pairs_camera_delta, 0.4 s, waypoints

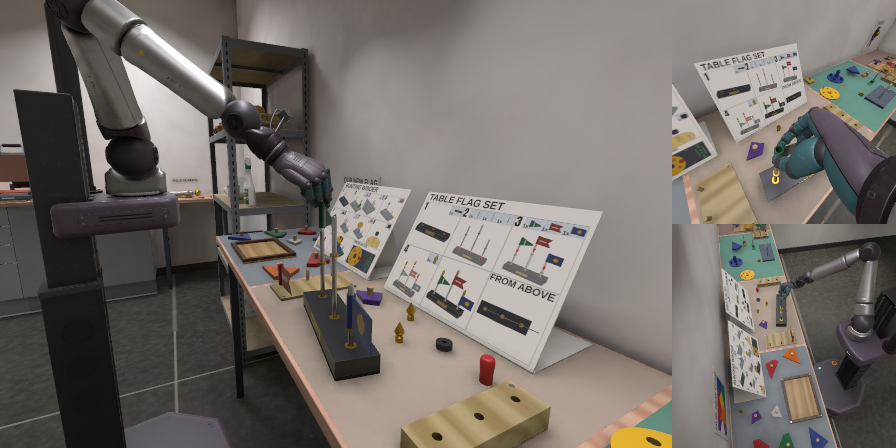R -31 -47 733, 25 76 60, 87 10 -48, 5, tips 16 31 124, 17 56 126, 7 45 62, -10 43 56, -22 42 51. Base. Camera 353, 0 -98 -19

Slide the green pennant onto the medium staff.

position x=+0 y=+8 z=+3 rotation rx=-0.5 ry=+0.8 rz=+0.4 grip=-5 thumb thumb_x=+2 thumb_y=+12 thumb_z=-3 index index_x=+2 index_y=-13 index_z=-4 middle middle_x=+0 middle_y=+0 middle_z=+0 ring ring_x=+0 ring_y=+0 ring_z=+0 little little_x=+1 little_y=-1 little_z=+0 | base forward=+0 left=-1 turn_left=+0.0
